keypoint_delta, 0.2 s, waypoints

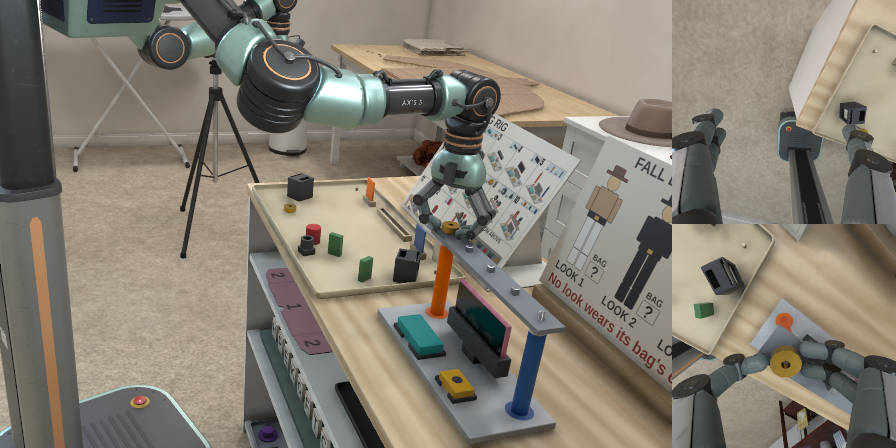R 228 473 1048, 1 100 0, 85 -1 -53, 31, tips 0 -25 129, 12 23 131, -12 23 130. L -123 426 1743, 0 100 0, 61 0 -80, 126, tips 0 75 145, 12 -74 147, -12 -74 147. Base. Camera 643, 3 41 91, 100 -8 0

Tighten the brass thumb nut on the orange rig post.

R500500499491499477507499525t500500500i500500500m500499500 B500500500
